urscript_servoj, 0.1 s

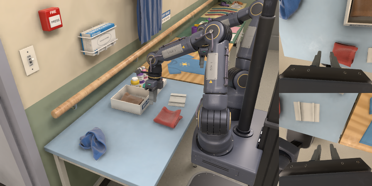R joints -35 -5 -53 113 -26 66 -34, 319 -375 200, 0 -1 -100, 45 -89 1, 29. L joints -74 50 -68 103 18 62 8, 406 86 164, 0 17 -99, 8 -98 -17, 28. Torso joints 450. Base. Camera -128 1002 830, 48 -72 -50, -84 -53 -4
servoj([-0.6148, -0.0850, -0.9173, 1.9723, -0.4560, 1.1507, -0.5995]) # right
rq_move(188) # right
servoj([-1.2954, 0.8762, -1.1799, 1.8015, 0.3229, 1.0895, 0.1413]) # left
rq_move(190) # left
set_torso([0.450])
set_base([0.000, 0.000, 0.0000])

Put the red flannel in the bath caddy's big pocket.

servoj([-0.6569, -0.0723, -0.8097, 2.0568, -0.4760, 1.1152, -0.3492]) # right
rq_move(185) # right
servoj([-1.1882, 0.8069, -1.2003, 1.8005, 0.2946, 1.0652, 0.0583]) # left
